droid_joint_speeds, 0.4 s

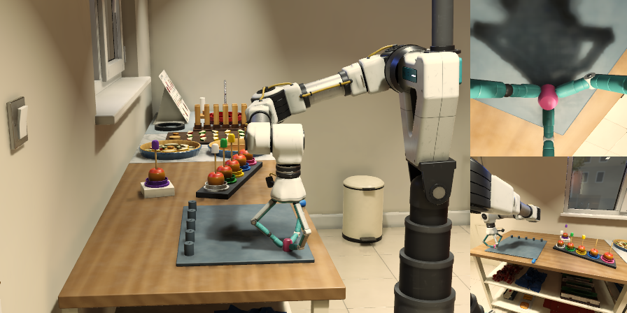R joints 77 7 -92 92 -106 86 88, 398 138 798, 0 0 -100, -100 4 0, 20, tips 0 -17 166, 14 8 166, -14 8 166. Torso joints 340. Base. Camera 571 1597 1379, -3 -98 -22, -100 3 -1

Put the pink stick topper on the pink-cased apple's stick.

[0.16, 0.05, 0.13, 0.13, 0.16, 0.16, 0.05, 0.97, 0.000, 0.000, 0.000, 0.000, 0.000, 0.000, 0.000, 0.000, 0.000, 0.000, 0.000, 0.000, 0.000]
